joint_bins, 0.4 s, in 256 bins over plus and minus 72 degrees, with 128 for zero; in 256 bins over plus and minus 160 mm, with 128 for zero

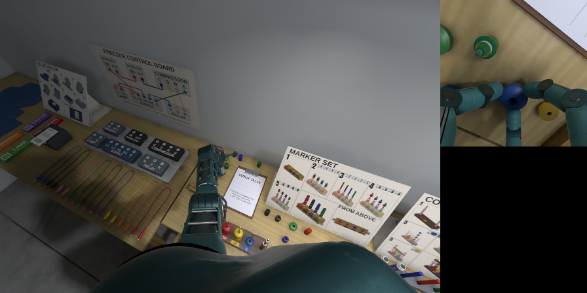R joints 33 34 45 -23 -43 -145, 513 -312 811, -1 0 -100, -55 83 0, 28, tips 0 -23 152, 19 11 151, -19 11 152. Torso joints 758. Base. Head -35 52. Camera 92 -43 1646, 50 -35 -79, -57 -82 0

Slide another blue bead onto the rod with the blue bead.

130 108 183 127 89 130 23 128 128 128 128 128 128 128 128 128 128 128 128 128 128 128
